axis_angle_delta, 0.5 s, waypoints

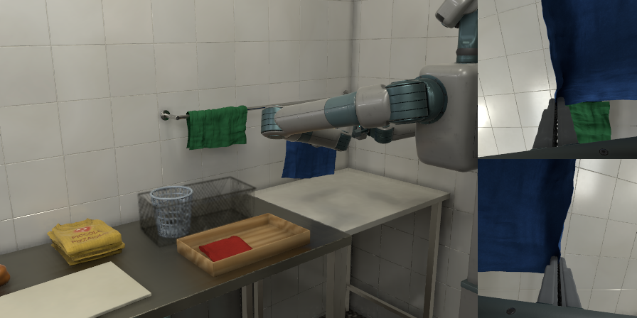R 774 -186 400, 98 6 21, -21 -1 98, 2. L 756 74 405, 98 7 21, 21 1 -98, 3. Base. Camera -764 1295 710, 83 -51 -24, -53 -85 -2

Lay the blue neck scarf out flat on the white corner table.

right position: -6.2 -2.0 0.2; rotation: -0.08 1.00 0.00 20.2; gripper: 0.0
left position: -6.1 -1.7 -0.1; rotation: -0.06 1.00 -0.01 19.5; gripper: 0.6
base: 0.0 0.0 0.0
